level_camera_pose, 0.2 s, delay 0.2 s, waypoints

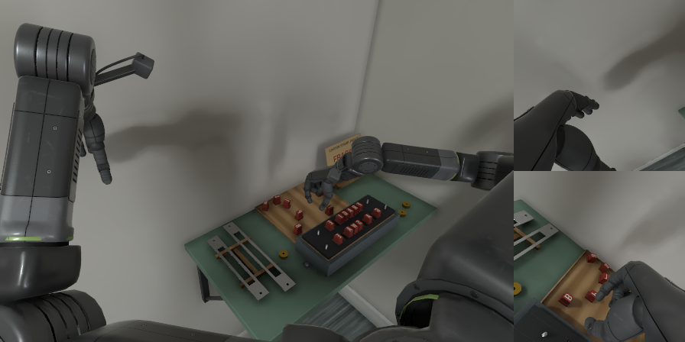R 169 583 704, -5 100 -5, -69 0 72, 15, tips 16 26 125, 15 68 125, 6 44 72, -10 39 65, -21 39 59. L -280 291 464, 0 100 0, 61 0 -79, 96, tips 15 12 123, 21 -106 124, 4 -106 125, -13 -107 122, -28 -104 102. Base. Camera 704, 0 56 83, 100 0 0
R542646426495600495431500572015t500500500i500500500m500500500r500500500l500500500 L430573366500600500561500421096t500500500i500500500m500500500r500500500l500500500 B500500500

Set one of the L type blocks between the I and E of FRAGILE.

R535648438511599512425500566015m500500502r500501500
